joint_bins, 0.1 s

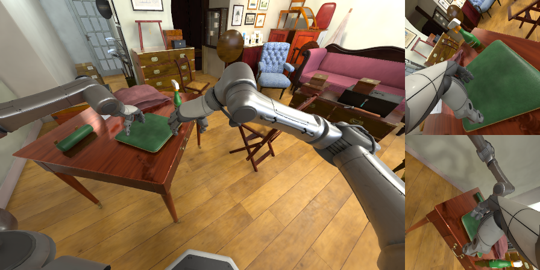R joints 73 32 -48 125 75 -68 -5, 499 118 846, 30 19 -94, -23 97 12, 75, tips 11 5 134, 25 96 135, 6 97 135, -12 97 131. L joints 46 85 -39 104 -115 63 -154, 616 426 739, 5 20 -98, -99 10 -3, 90, tips 10 2 134, 25 -104 136, 6 -104 135, -12 -105 132. Torso joints 445. Base. Head 9 41. Camera 138 15 1152, 75 11 -66, 15 -99 0

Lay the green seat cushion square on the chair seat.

129 127 125 128 126 129 119 185 128 128 128 128 128 128 128 128 128 128 128 128 131 124 125 118 120 126 119 222 128 128 128 128 128 128 128 128 128 128 128 128 128 128 128 128 128 128
